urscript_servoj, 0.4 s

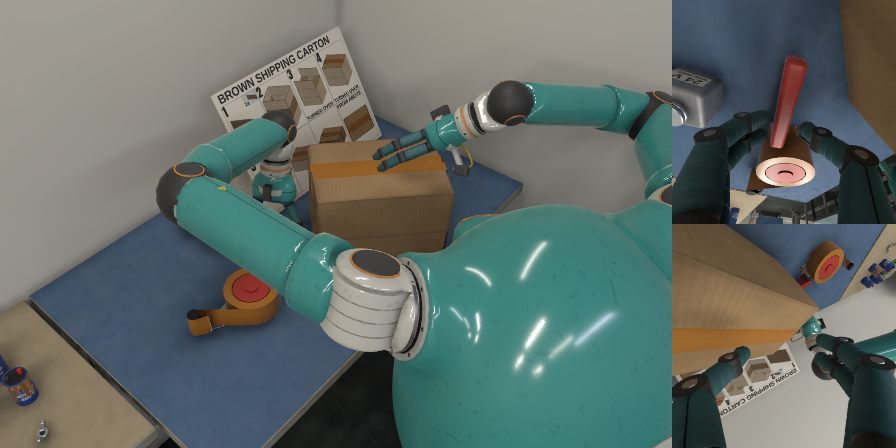R joints 78 50 -52 128 63 -62 -18, 417 49 1082, 39 67 -63, -52 73 45, 72, tips 0 -46 145, 12 42 146, -12 42 147. L joints 84 58 -82 85 94 -90 99, 475 282 890, -20 15 -97, -57 -82 -1, 34, tips 0 26 145, 12 -24 147, -12 -26 147. Torso joints 482. Base. Camera -433 412 1786, 70 -20 -69, -28 -96 0
servoj([1.3660, 0.8680, -0.9098, 2.2305, 1.1043, -1.0757, -0.3082]) # right
rq_move(110) # right
set_thumb([0.000, -0.046, 0.145]) # right
set_index([0.012, 0.042, 0.146]) # right
set_middle([-0.012, 0.042, 0.147]) # right
servoj([1.4689, 1.0137, -1.4306, 1.4750, 1.6342, -1.5783, 1.7253]) # left
rq_move(186) # left
set_thumb([0.000, 0.026, 0.145]) # left
set_index([0.012, -0.024, 0.147]) # left
set_middle([-0.012, -0.026, 0.147]) # left
set_torso([0.482])
set_base([0.000, 0.000, 0.0000])

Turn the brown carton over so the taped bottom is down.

servoj([1.1773, 1.0093, -0.7437, 2.2348, 1.2833, -0.9828, -0.0397]) # right
rq_move(114) # right
set_thumb([0.000, -0.044, 0.146]) # right
set_index([0.012, 0.043, 0.146]) # right
set_middle([-0.012, 0.043, 0.147]) # right
servoj([1.5306, 1.0682, -1.3889, 1.5006, 1.7085, -1.6463, 1.6894]) # left
rq_move(113) # left
set_thumb([0.000, 0.044, 0.146]) # left
set_index([0.012, -0.043, 0.147]) # left
set_middle([-0.012, -0.043, 0.147]) # left
set_base([0.000, 0.000, 0.0001])
